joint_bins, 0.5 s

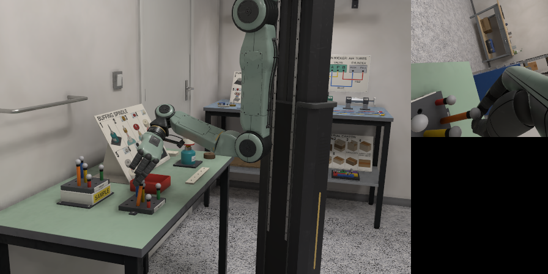R joints 62 -7 114 55 -104 -120, 388 -203 101, 51 -14 -85, 43 90 11, 0, tips 18 51 146, 23 64 148, 9 54 76, -13 52 68. Torso joints 690. Base. Camera 939 983 523, -56 -80 -21, -82 57 2

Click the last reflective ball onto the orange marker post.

127 128 130 127 128 129 0 127 120 131 127 135 131 128 127 135 128 126 134 128 128 128 128
